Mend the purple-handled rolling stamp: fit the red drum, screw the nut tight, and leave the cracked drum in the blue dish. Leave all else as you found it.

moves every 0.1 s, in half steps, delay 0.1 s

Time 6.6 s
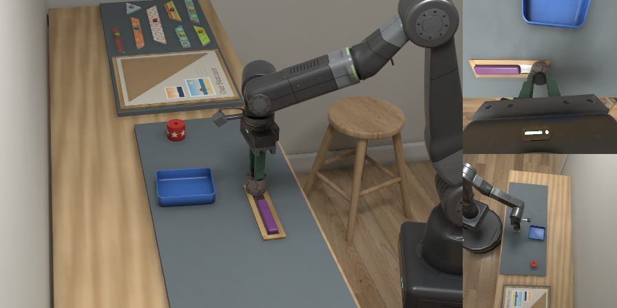C533 R518746612500600500469500595025e596640593

R503500500500398500500
R503500500500388500500
R503500500500386500500
R503500500500384500500
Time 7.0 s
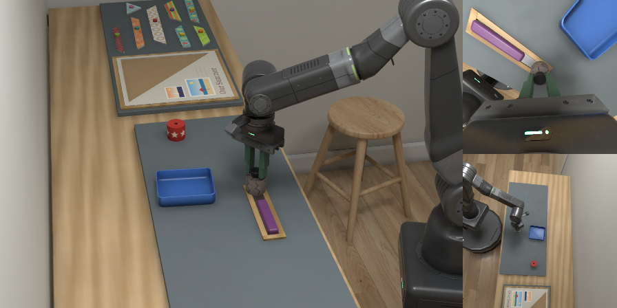C533 R518746612500600500414500551024e596640593

R503500500500386500500
R503500500500386500500
R503500500501386498500
R503500500501386498500
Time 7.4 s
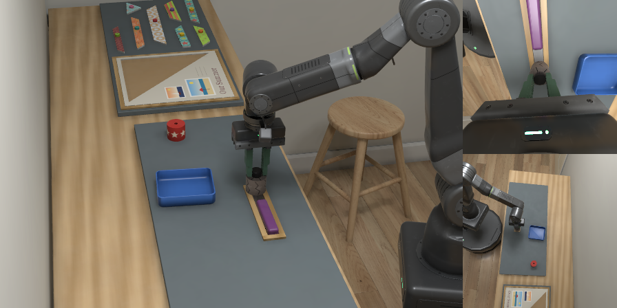C533 R519745612499600500409500460024e597640593

R501500498501386498500
R500500500500388500500
R502500501500388500500
R502498501500386500500
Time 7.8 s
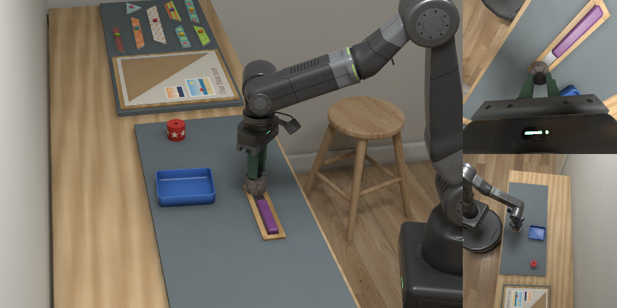C533 R518745612500600500458500409024e596640593

R503498500501386498500
R501500498501386498500
R501500498500386500500
R500500500500386500500
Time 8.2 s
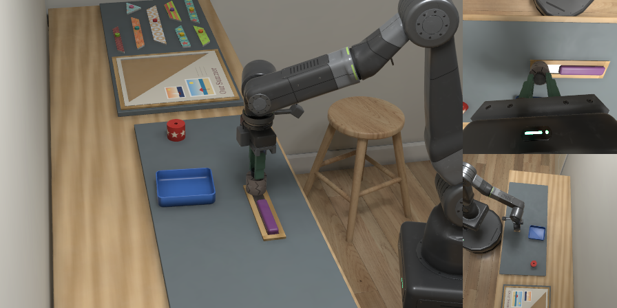C533 R519745612501600500549500413024e596640593

R502500501500386500500
R502500501500386500500
R502500501500386500500
R500500500502386501500
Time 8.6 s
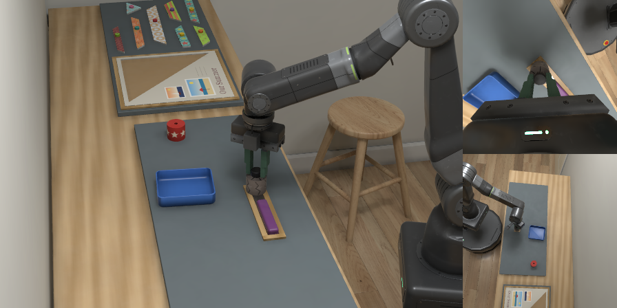C533 R519745612501600500598499479024e596640593

R500500500502388501500
R500500500500388500500
R502500501500386500500
R503500500500386500500
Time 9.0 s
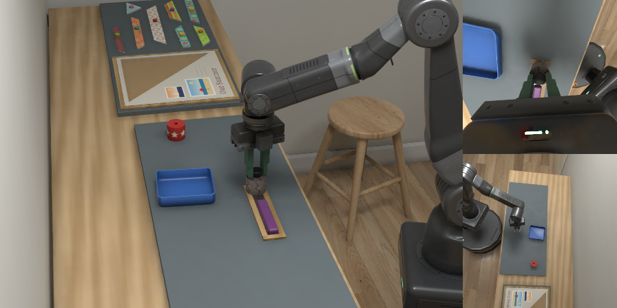C533 R518745612501600500587499549024e596640593

R503500500500412500500
R502500501500456500500
hold
hold
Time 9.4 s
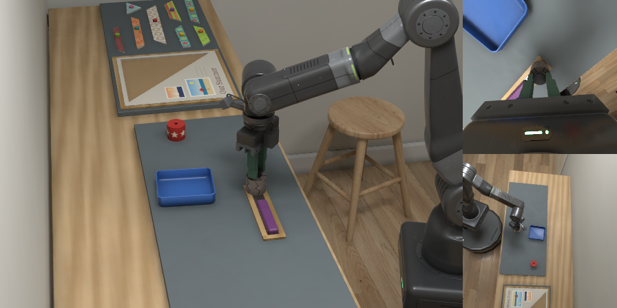C533 R519745612500600500552500585024e596640593

R500500500500500500512
hold
hold
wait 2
R503498500
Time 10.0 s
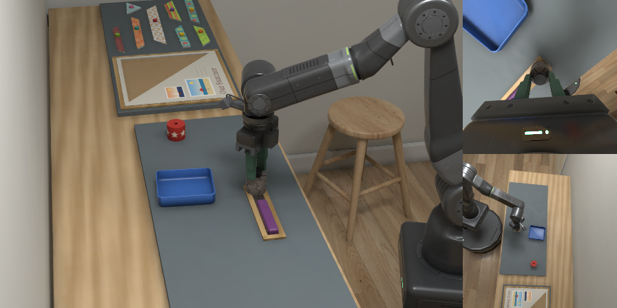C533 R518745612501600500552500585036e596640593

R503498500502508501500
R503498500502546501500
R503498500500586500500
R502498501500608500500
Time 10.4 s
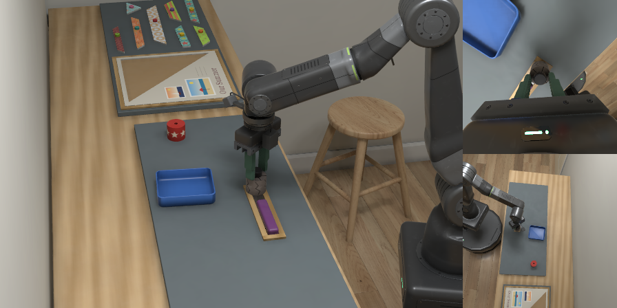C533 R519745612500600501570499572036e596640593

R500500500500612500500
R501500498500612500500
R503498500500612500500
R503498500500612500500
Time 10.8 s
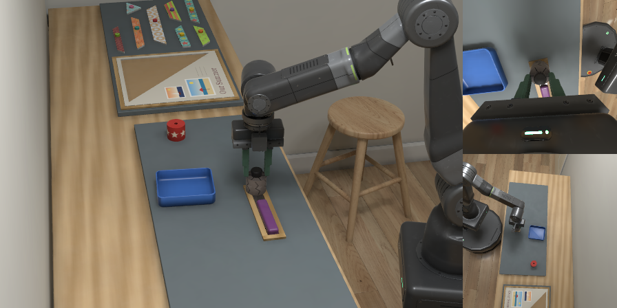C533 R518745612501600500600499498036e596640593

R502500501502612501500
R500500500502614501500
R501498498499614502500
R503498500499612502500
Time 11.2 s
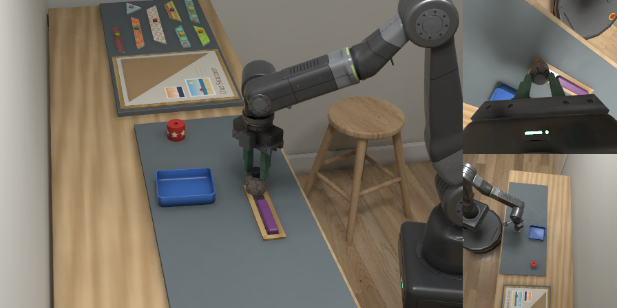C533 R518745612500600500557500418036e596640593

R503498500500612500500
R500500500500612500500
R500500500500612500500
R502500501500612500500
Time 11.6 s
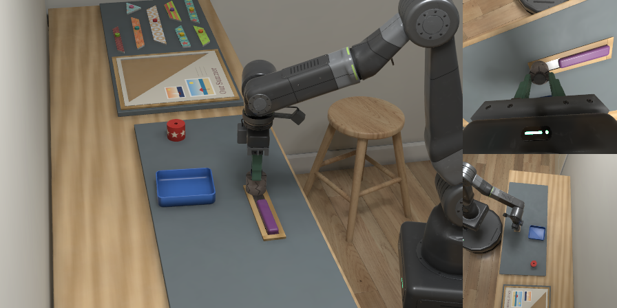C533 R518745612500600500489500401036e596640593

R503498500500612500500
R503498500500612500500
R503498500499612502500
R502500501500612503500
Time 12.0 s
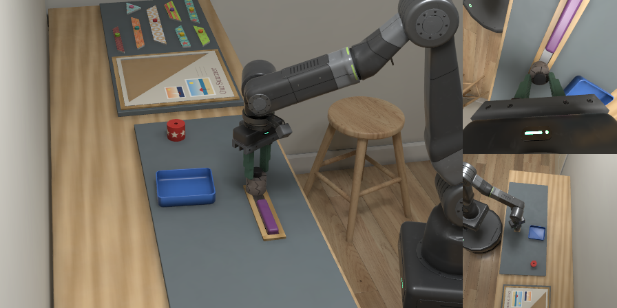C533 R519745612500600500414500450036e596640593

R502500501500612500500
R501498498500612500500
R501498498500614500500
R501498498500614500500
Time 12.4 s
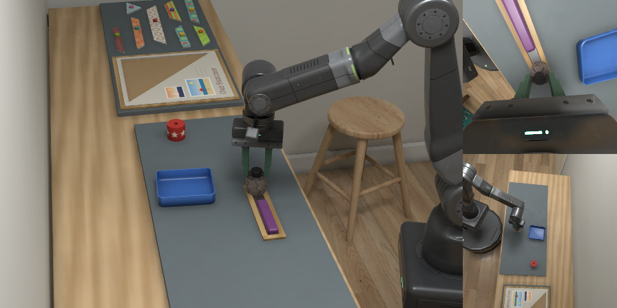C533 R518745612500600500402500520036e596640593

R502500501500604500500
R502500501502566501500
hold
hold
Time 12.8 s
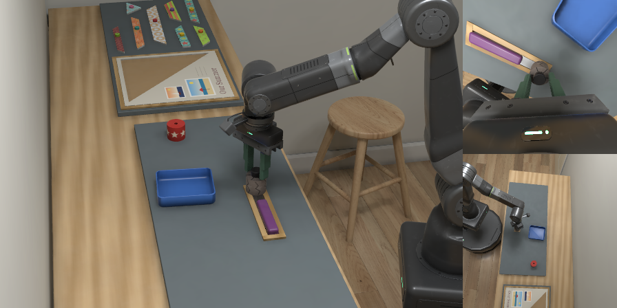C533 R518745612500600501431500572036e596640593

R503498500500500500500
hold
hold
R500498500500500500464
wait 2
R503500500
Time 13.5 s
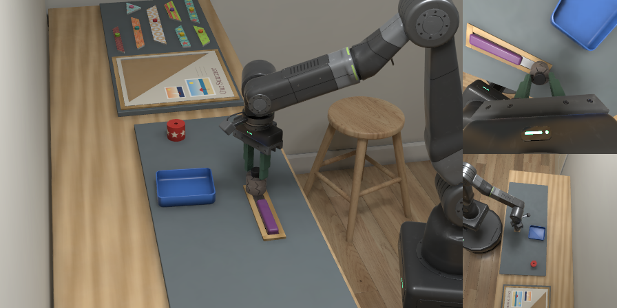C533 R518745612500600501431500573028e596640593

hold
hold
R503500500500492500500
R503500500500452500500
